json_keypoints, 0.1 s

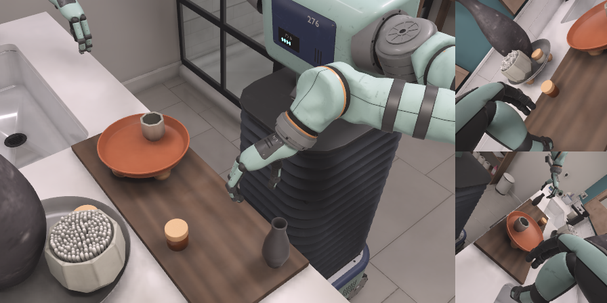R 480 -298 196, 0 0 -100, 7 100 0, 40, tips 13 13 104, 18 66 105, 3 66 105. L 426 231 149, 0 -1 -100, -96 29 -1, 46, tips 13 -10 104, 18 -68 105, 4 -69 105. Base. Camera 771 604 696, -45 -58 -68, -79 61 0
{"right": {"points": [480.7, -297.8, 316.3, 478.2, -327.6, 196.3, 482.4, -267.6, 196.4], "thumb": [12.5, 13.0, 104.2], "index": [18.1, 65.9, 105.4], "middle": [3.1, 65.5, 105.4]}, "left": {"points": [425.6, 232.2, 269.1, 394.5, 240.7, 148.9, 457.6, 221.5, 149.3], "thumb": [12.5, -10.1, 104.4], "index": [17.6, -68.4, 105.1], "middle": [3.5, -68.8, 105.1]}, "base": [0.0, 0.0, 0.000]}

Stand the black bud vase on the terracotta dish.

{"right": {"points": [480.7, -297.9, 316.3, 478.2, -327.9, 196.2, 482.5, -267.5, 196.3], "thumb": [12.7, 12.7, 104.1], "index": [18.0, 66.1, 105.4], "middle": [3.0, 65.7, 105.4]}, "left": {"points": [424.1, 272.9, 271.7, 392.7, 281.8, 151.6, 456.0, 262.8, 151.8], "thumb": [12.2, -10.1, 104.2], "index": [17.6, -69.0, 104.9], "middle": [3.5, -69.3, 105.0]}, "base": [-0.1, 0.1, 0.000]}
